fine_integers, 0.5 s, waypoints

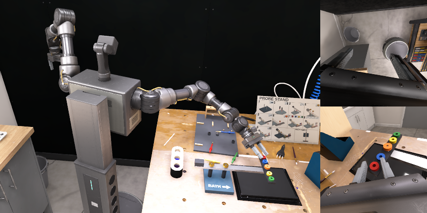R 229 -879 136, -48 -76 -45, -85 53 1, 37. L 308 576 344, 0 0 -100, 0 -100 0, 110. Base. Camera -1000 -755 1083, 79 32 -51, 39 -92 2
22851,-87890,13561,10167,-18273,6199,3713,30844,57558,34428,-31412,8,4,11000,0,0,0

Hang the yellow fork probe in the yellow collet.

22223,-83074,16173,13197,-20208,3175,1613,30830,57577,34424,-31415,8,0,11000,5,4,3
